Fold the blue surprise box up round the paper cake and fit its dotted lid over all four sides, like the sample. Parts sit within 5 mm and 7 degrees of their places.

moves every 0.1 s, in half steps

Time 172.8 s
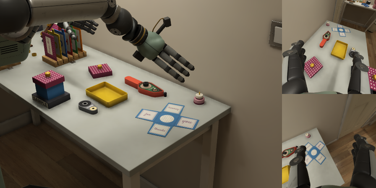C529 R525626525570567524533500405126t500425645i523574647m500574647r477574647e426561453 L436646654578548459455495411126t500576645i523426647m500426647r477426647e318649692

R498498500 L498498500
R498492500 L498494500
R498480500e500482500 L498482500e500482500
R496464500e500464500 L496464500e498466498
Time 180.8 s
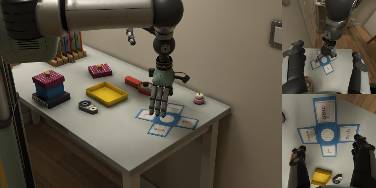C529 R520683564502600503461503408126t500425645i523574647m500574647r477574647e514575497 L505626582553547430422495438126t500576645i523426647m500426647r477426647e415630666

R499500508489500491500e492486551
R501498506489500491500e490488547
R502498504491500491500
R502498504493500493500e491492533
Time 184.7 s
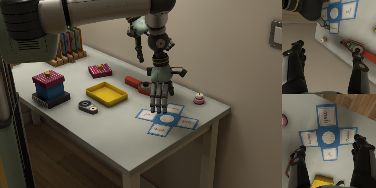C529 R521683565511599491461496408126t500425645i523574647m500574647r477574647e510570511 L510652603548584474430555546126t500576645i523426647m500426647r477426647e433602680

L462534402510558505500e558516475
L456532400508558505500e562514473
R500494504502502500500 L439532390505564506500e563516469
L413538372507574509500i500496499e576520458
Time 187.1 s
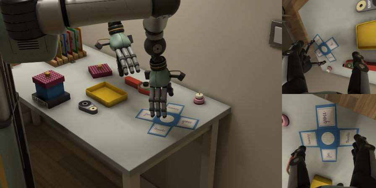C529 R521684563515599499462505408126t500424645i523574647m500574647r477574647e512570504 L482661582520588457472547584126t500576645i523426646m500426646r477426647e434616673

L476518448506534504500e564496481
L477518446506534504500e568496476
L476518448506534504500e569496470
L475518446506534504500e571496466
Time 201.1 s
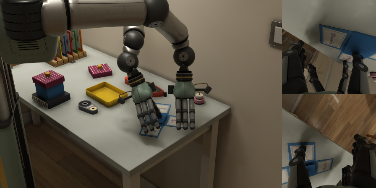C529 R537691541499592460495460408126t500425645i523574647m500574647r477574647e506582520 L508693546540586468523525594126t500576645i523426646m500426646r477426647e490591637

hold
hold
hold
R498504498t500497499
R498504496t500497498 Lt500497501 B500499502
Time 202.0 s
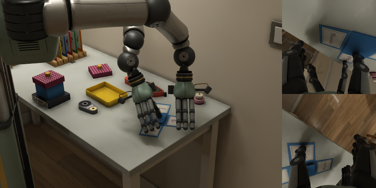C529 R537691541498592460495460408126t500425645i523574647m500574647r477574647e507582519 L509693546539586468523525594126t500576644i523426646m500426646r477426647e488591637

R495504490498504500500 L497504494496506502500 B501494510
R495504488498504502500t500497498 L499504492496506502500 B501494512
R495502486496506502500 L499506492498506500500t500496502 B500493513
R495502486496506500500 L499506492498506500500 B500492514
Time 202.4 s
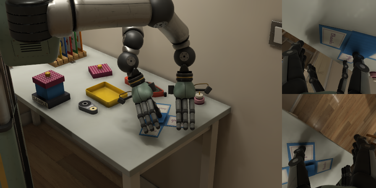C529 R537691541498592460495460408126t500424644i523574647m500574647r477574647e510581518 L509693546540586468523524594126t500576645i523426646m500426646r477426647e486591637

R495502486498506500500 L497504490496508502500 B501491516
R493502483498506502500 L497504490496508502500 B501491516
R495502484498506502500 L497504490496508502500 B501491516
R494502481498508500500t500498500 L497504490496508502500t500495502 B501491517
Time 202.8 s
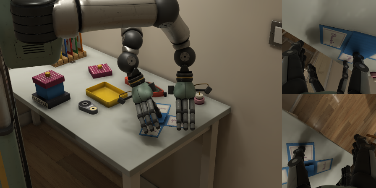C529 R537691540498592460495460408126t500423644i523574647m500574647r477574647e513581517 L509693545539586468523525594126t500577644i523426646m500426646r477426647e482591636

R494502481498508500500 L497504490496508502500e500498498 B501491517
R495502484498508500500t500499500 L497504490498508502500t500494502 B501491517
R495502484496506500500 L497504490498508502500 B501491517
R495502484496506500500t500499500 L497504490496508502500 B501491517
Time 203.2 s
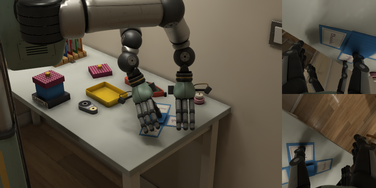C529 R537691541499592460495460408126t500423645i523574647m500574647r477574647e517581515 L509693545539586468523524594126t500576644i523426646m500426646r477426647e479589635

R495502484498506502500 L497504490496508500500 B500492515
R495502484498506502500t500499500 L499504490496506500500t500494503 B500492514
R495502486498506500500t500500499 L497504490496506502500 B501492514
R495502488498506500500 L497504490496506502500 B501493513
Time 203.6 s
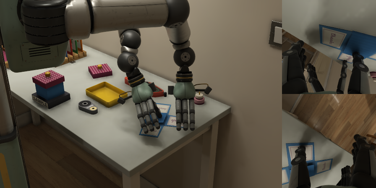C529 R537691540499592461495461408126t500423645i523574647m500574647r477574647e520580514 L509693545540586468523525594126t500576645i523426646m500426646r477426647e475589635

R495502488t500501499 L499504492496506502500 B500494511
R497502488496504502500 L499504494 B500495509
R495502490496504502500 L497504494496504502500t500494502 B501496507
R495502490t500502501 L497506492496504502500t500494502 B501497506
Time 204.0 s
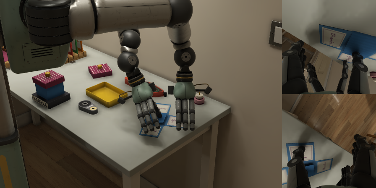C529 R537691540498592460495460408126t500423643i523574647m500574647r477574647e522580514 L509693545539586468523525594126t500576645i523426646m500426646r477426647e473589635

B500498504
B500498503
Rt500503502 L498504496496502502500
hold
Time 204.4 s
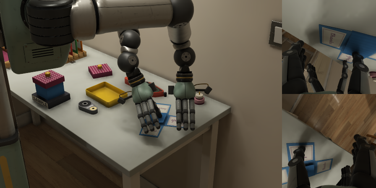C529 R537691541498592461495461408126t500423644i523574647m500574647r477574647e523580514 L509693545540586468523524594126t500576645i523426646m500426646r477426647e473589634

R499502494 L499504494496502502500
hold
hold
R500500498500500500500 L500500498500500500500
Rt500503502
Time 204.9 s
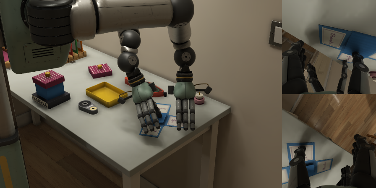C529 R537691541498592461495461408126t500424645i523574647m500574647r477574647e523580513 L509693546539586468523524594126t500575645i523426646m500426646r477426647e473589634

R498498496
Rt500502501
Lt500498501
Rt500501500 Lt500499500
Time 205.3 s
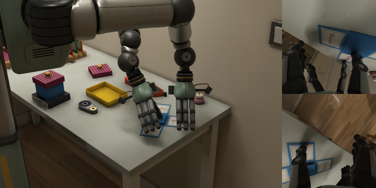C529 R537691541498592461495461408126t500426646i523574647m500574647r477574647e523580513 L509693545540586469523524594126t500572646i523426646m500426646r477426647e473589634

hold
Rt500500499 Lt500501500
hold
Rt500499499 Lt500501500
L498498500500500500500t500501499
Lt500502499
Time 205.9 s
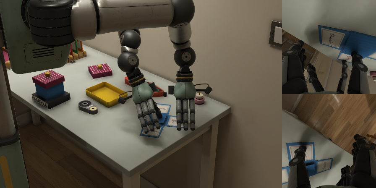C529 R537691540498592461495461408126t500426645i523574647m500574647r477574647e523580513 L509693545540586468523524594126t500573646i523426646m500426646r477426647e473589634

hold
Rt500498500
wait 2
R500500500500498500500 L504492496504494498500
R502502500498496500500 L510484495508488499500
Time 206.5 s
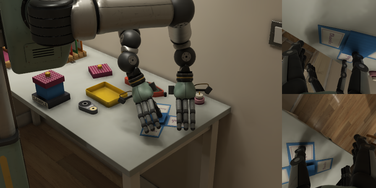C529 R537691541498592461496461408126t500424645i523574647m500574647r477574647e523580514 L509692545540586470522523595126t500575645i523426646m500426646r477426647e473589633

R500502498498496500500 L498474496510490499500
L480468502510496499500
R498502498t500500499 L461462509506508504500
L451458514501520510500
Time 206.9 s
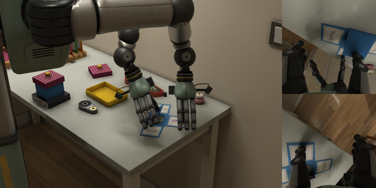C529 R537691541499592461497461408126t500424645i523574647m500574647r477574647e523580514 L507687546542588476519517597126t500575645i523426646m500426646r477426647e475584632

L465452511497528512500e481448539
L490448505495532512500e482444529
L506466501497532510500
L512492499499532510500
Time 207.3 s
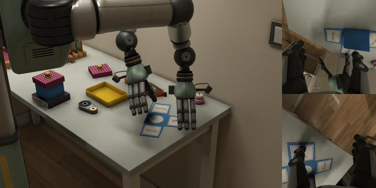C529 R537691541499592461497461408126t500425645i523574647m500574647r477574647e523580514 L502676548528590467537521590126t500575645i523426646m500426646r477426647e472574638

L504512500499528510500
L494522505499522508500
L487526509499520508500
L485526509499520508500
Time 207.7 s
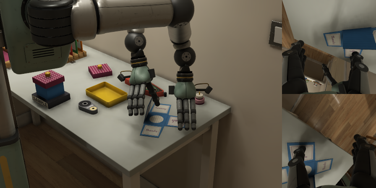C529 R537691541499592461497461408126t500424644i523574647m500574647r477574647e523580514 L501681549514592462554525580126t500575645i523426646m500426646r477426647e471575638

L481522510499520508500
Rt500500501 L477520512499518508500
L475518512499518506500
L473518512499520508500
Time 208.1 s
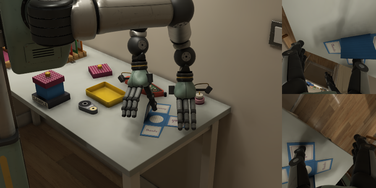C529 R537691541499592461497461408126t500424645i523574647m500574647r477574647e523580514 L496685552503592460564529571126t500575645i523426646m500426646r477426647e471577639

R492502497498510500500 L475516512499520510500e507498493
R484502499498522500500 L479516510499520510500
R480502498498530502500e493502511 L483516513499520510500
R480502500498532502500 L481516512499520510500
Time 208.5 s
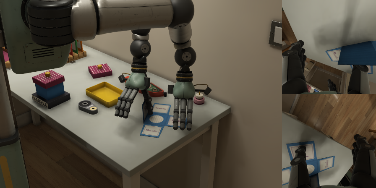C529 R535691541493592461485461409126t500424645i523574647m500574647r477574647e523580514 L492689555490591460572534560126t500575645i523426646m500426646r477426647e472577638

R480502502498530500500 L485520507499512506500
R482502502498530500500e496508506 L490524499
R508496495498520502500t500500499e495498514 L491524491
R541490487e494496518 L489526487
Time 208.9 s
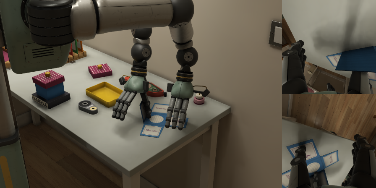C529 R533691542486592463468460414126t500425645i523574647m500574647r477574647e523580514 L489693555486591461575535557126t500577645i523426646m500426646r477426647e473579636

R541490489498502500500 L489526489
R518496496t500499500
Lt500495502
Lt500494503
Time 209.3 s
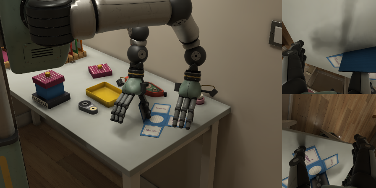C529 R539690540486591462467460415126t500424645i523574647m500574647r477574647e522580515 L488694554490593464575531558126t500580643i523426646m500426646r477426647e473579635

Lt500493503
Lt500492503
Lt500492503
Lt500491504
Lt500491504
R502502498 Lt500491504
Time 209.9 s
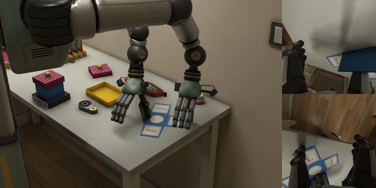C529 R538690540486591462467459415126t500424645i523574647m500574647r477574647e522579515 L488694555490593464576530558126t500578644i523426646m500426646r477426647e473579635

R506510497 Lt500490504
R500514498 L496518496
R480508504500502502500 L503518494t500489504
R467502507 L505518492
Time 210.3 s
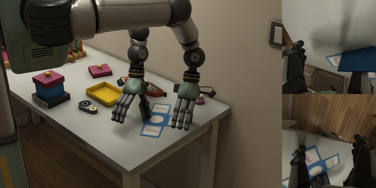C529 R537691541485592463466460415126t500424645i523574647m500574647r477574647e522581516 L489694555490593465575530559126t500577644i523426646m500426646r477426647e474579635

R478498504 Lt500489504
R488490501501498508500t500501500
R494480497506496523500 L499518492489506511500
R498474496509494535500t500502500
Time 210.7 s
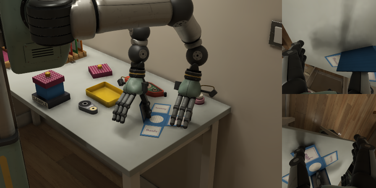C529 R537688541477591465467459415126t500422644i523574647m500574647r477574647e523580514 L490694555490593465575530559126t500575645i523426646m500426646r477426647e474579635

R498470498513494539500
R490472499517496538500
R478476498522502530500t500504502 Lt500492503
R462482499526506524500 L497518490
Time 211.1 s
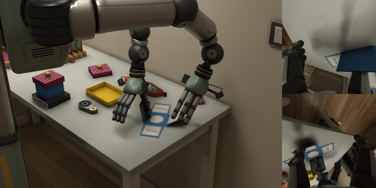C529 R536683541459588476473464411126t500424644i523574647m500574647r477574647e525579509 L490694555490593465575530559126t500575645i523426646m500426646r477426647e474579635

R444488501529508514500e541488399 L493518491t500493503
R427496506527510508500 L491518493
R417504511526512506500
R416512515520512504500
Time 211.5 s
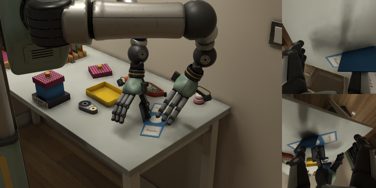C529 R522680543455589506462486409126t500425645i523574647m500574647r477574647e533577481 L489694555490593465575530559126t500577644i523426646m500426646r477426647e474579635

R426518516508504503500
R442510519502500502500t500501500 L496514498t500490505
R449512514500498504500t500499500 L496508504t500490505
R453518510501498506500 L494504503t500490504
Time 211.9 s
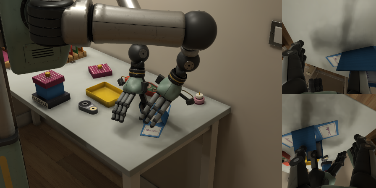C529 R511683546454588508461487409126t500426646i523574647m500574647r477574647e533583477 L489693555489593464576531558126t500575646i523426646m500426646r477426647e473579636

R457522510
R465522507 L492500501
R476516504 L488482503t500493502
R488510501 L485460507
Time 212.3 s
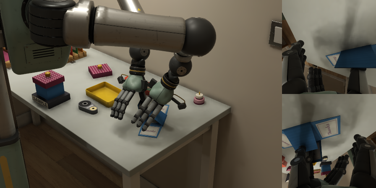C529 R504688548452588508462487409126t500425645i523574647m500574647r477574647e532587478 L488692556486592462575535556126t500569648i523426646m500426646r477426647e472578637

R490510501498500500500 L483440507t500503498e484460521
R490512501494498501500 L482434504t500507497e484452521
R492512503490494505500 L480430502t500507497e482450519
R496512504488492505500 L476434504t500505498
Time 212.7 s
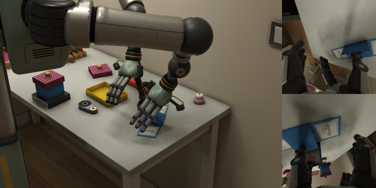C529 R502691548450586502465481408126t500425645i523574647m500574647r477574647e531588483 L484676557485591461575536556126t500573646i523426646m500426646r477426647e468568642

R498512504486492505500 L471444506t500503499
R498510504486492503500 L470466518500506500500
L480488546498520498500
L490502569496532496500
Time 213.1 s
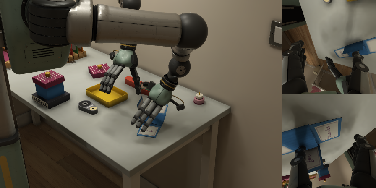C529 R502692549448585493469474409126t500424645i523574647m500574647r477574647e530589493 L479670563483591462579536550126t500576645i523426646m500426646r477426647e462562647

L496508576496536496500e465504531
L499508578496538496500e470514524
Rt500500499 L504512573498538498500e483520517
L512518567498538500500
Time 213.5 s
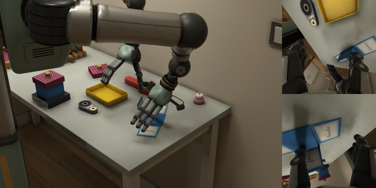C529 R502692549449585493469474409126t500425645i523574647m500574647r477574647e530589493 L480672580476590465590534525126t500576645i523426646m500426646r477426647e455564653

L525524554500536502500
L541532542502536504500e551518462
L554544529501536506500e571530440
L563550519503536508500e585538421
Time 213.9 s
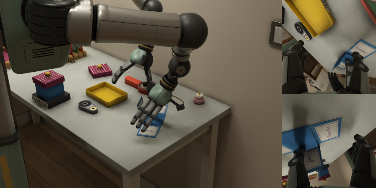C529 R502692549449586493469474409126t500424644i523574647m500574647r477574647e530589493 L490681591462589474592538496126t500576645i523426646m500426646r477426647e465568645

L569552516505536510500e587548401
Rt500500501e499500508 L557550511503530508500e572550404
L530538505e537542447
L506528503502504498500e512536481
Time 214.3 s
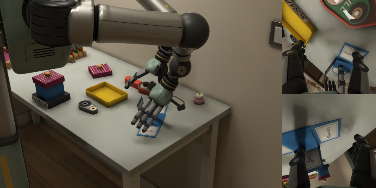C529 R503692549448585494469474409126t500423645i523574647m500574647r477574647e530588493 L500691593453587482588544481126t500576645i523426646m500426646r477426647e478577628

L494518503
hold
Rt500501500
L498502500
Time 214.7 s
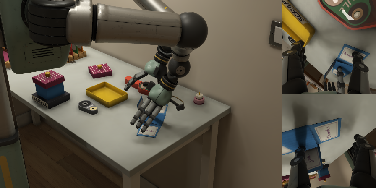C529 R502692549449586494469474409126t500424645i523574647m500574647r477574647e530588493 L499692593455588483589542481126t500575645i523426646m500426646r477426647e478579629

Rt500501500
hold
hold
R491488493504504496500
R487476491510508495500t500502501 L498504502500500504500t500501499
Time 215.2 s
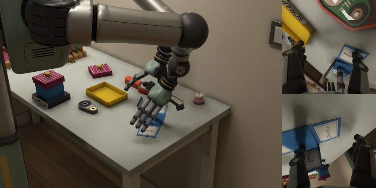C529 R502691549450586495468476409126t500424645i523574647m500574647r477574647e530588490 L500692594455588483589542481126t500575645i523426646m500426646r477426647e478579629

R503466488512506495500t500501500
R523464488510500495500 L496504500502500502500t500502499
R539462489501488494500
R547458490493476493500t500499500
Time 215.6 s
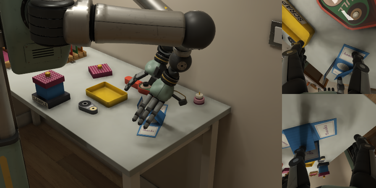C529 R506684546453588500468483407126t500425645i523574647m500574647r477574647e532583483 L500692593455588483589542480126t500575645i523426646m500426646r477426647e478579629

R530452497491470491500 Lt500503499
R504452502493468491500
R489470507493466491500
R487496507493472491500
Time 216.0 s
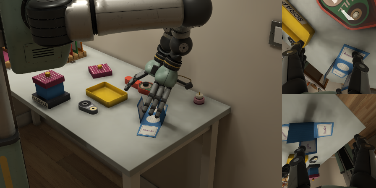C529 R509675546461591485489479403126t500424645i523574647m500574647r477574647e531573494 L500692594455588483589542480126t500575645i523426646m500426646r477426647e478579629

R492512505491490493500 Lt500503499
R496514502489506493500
R496516500489514493500
R500514498489518493500e494502524
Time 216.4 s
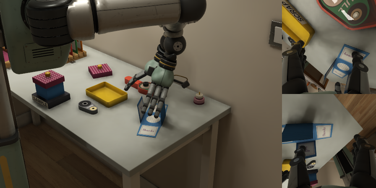C529 R508677547465591477490472404126t500424645i523574647m500574647r477574647e529574501 L500692594455588483589542480126t500575645i523426646m500426646r477426647e478579629

R521506494485522491500e490486527
R541498493483526489500
R518498498489530493500 Lt500504498
R486502501496534498500
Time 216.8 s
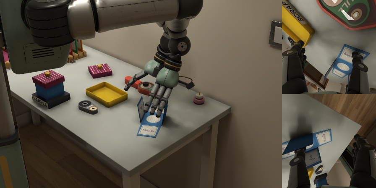C529 R513679546466590474468463413126t500424645i523574647m500574647r477574647e528572504 L500692594455588483589541480126t500575645i523426646m500426646r477426647e478579629

R470506501500534500500
R469504505500532500500
R469504507500532500500
R469506507500534500500
